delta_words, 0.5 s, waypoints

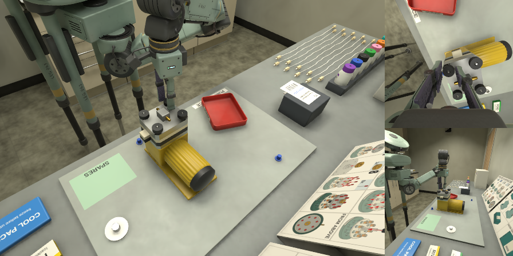R -55 395 464, 0 100 0, 37 0 -93, 30. Base. Camera 574, 1 74 67, 100 -2 0

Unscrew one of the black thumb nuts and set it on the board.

R left 1 up 1 cw 70 B500500500
